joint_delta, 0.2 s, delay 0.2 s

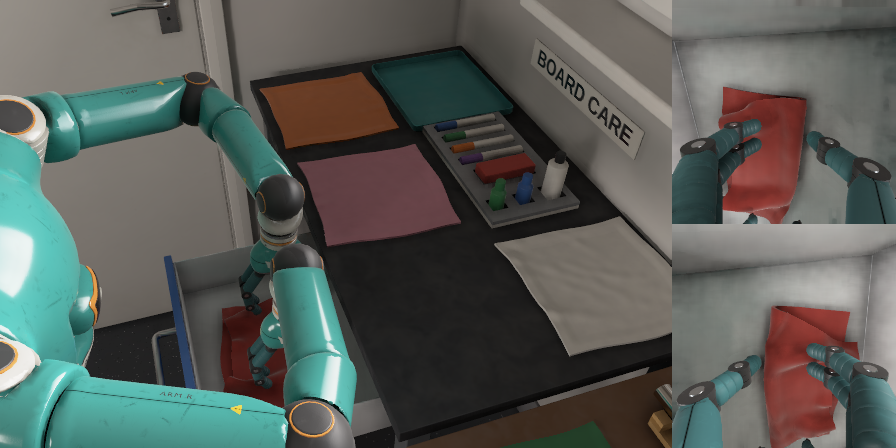R joints 103 51 -80 110 88 -81 -94, 423 -72 733, -12 1 -99, -99 7 12, 49, tips 0 -34 146, 12 33 146, -12 33 147. L joints 96 49 -71 108 -96 88 75, 439 81 733, -12 0 -99, 99 -6 -12, 49, tips 0 34 145, 12 -33 147, -12 -32 147. Torso joints 358. Base. Camera 323 -682 1622, 21 70 -68, 95 -30 -1

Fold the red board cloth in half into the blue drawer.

R479505494487498509506501t500501500m500500500 L487487492471499493482501t500500500i500500500m500500500 B500500500
